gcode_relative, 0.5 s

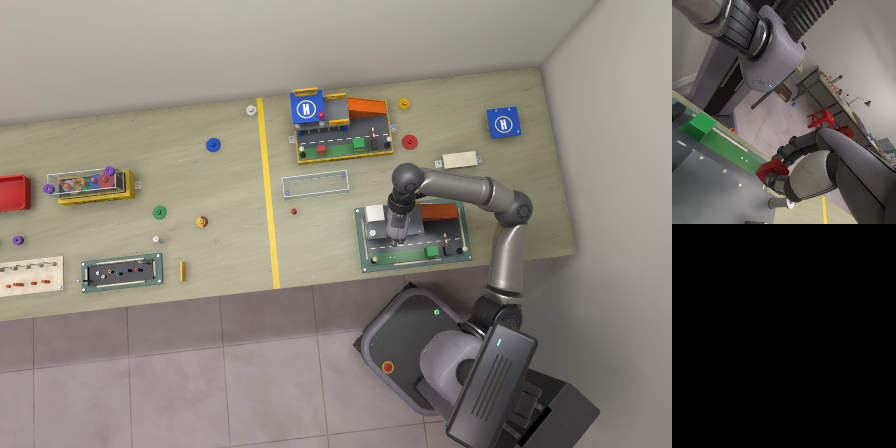R 403 -146 157, 0 0 -100, -57 82 0, 11, tips 13 27 104, 20 51 105, 5 51 105, -8 36 47. Base. Camera 402 84 1319, 11 -12 -99, -73 -68 0

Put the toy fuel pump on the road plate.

G91 G1 X-33.4 Y30.6 Z-73.3 A0.3 B0.2 C12.9 S0.0
